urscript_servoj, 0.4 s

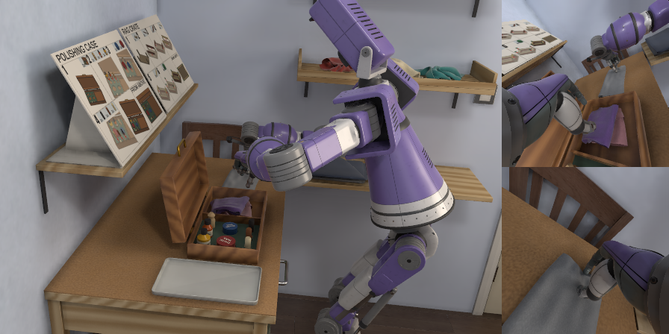R joints 57 17 -33 75 -5 -103 95, 552 -258 14, 0 1 -100, 23 -97 -1, 15, tips 14 26 123, 16 67 124, 6 43 72, -10 40 63. L joints 93 75 -96 137 30 -29 47, 406 127 162, 23 -21 -95, -70 65 -31, 26, tips 15 -19 125, 15 -75 126, 6 -43 75, -10 -40 66. Torso joints 463. Base. Camera -147 1474 826, 34 -85 -39, -92 -39 5
servoj([0.9938, 0.3038, -0.5684, 1.3100, -0.0917, -1.8023, 1.6598]) # right
rq_move(216) # right
set_thumb([0.014, 0.026, 0.123]) # right
set_index([0.016, 0.067, 0.124]) # right
set_middle([0.006, 0.043, 0.072]) # right
set_ring([-0.010, 0.040, 0.063]) # right
servoj([1.6201, 1.3076, -1.6823, 2.3840, 0.5200, -0.5095, 0.8250]) # left
rq_move(187) # left
set_thumb([0.015, -0.019, 0.125]) # left
set_index([0.015, -0.075, 0.126]) # left
set_middle([0.006, -0.043, 0.075]) # left
set_ring([-0.010, -0.040, 0.066]) # left
set_torso([0.463])
set_base([0.000, 0.000, 0.0000])

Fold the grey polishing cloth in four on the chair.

servoj([0.9896, 0.2969, -0.5719, 1.3042, -0.0950, -1.8021, 1.6652]) # right
rq_move(254) # right
set_thumb([0.016, 0.039, 0.121]) # right
set_index([0.017, 0.055, 0.122]) # right
set_middle([0.006, 0.043, 0.067]) # right
set_ring([-0.010, 0.040, 0.059]) # right
servoj([1.6229, 1.3066, -1.6818, 2.3836, 0.5235, -0.5109, 0.8234]) # left
set_thumb([0.015, -0.018, 0.125]) # left
set_ring([-0.010, -0.041, 0.066]) # left
set_base([0.000, 0.000, -0.0001])
